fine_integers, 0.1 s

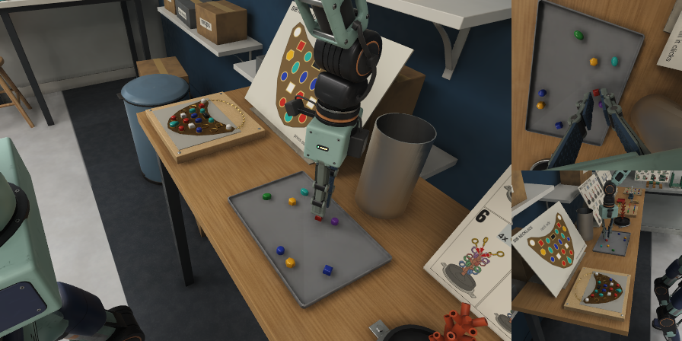R 523 -80 50, 2 -1 -100, 89 45 2, 17. Base. Camera 163 -380 489, 44 64 -63, 83 -56 2
52273,-8003,5025,16398,26540,92,1702,0,0,0

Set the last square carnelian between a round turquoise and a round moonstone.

52286,-8027,4759,16312,26806,62,1701,5,9,0
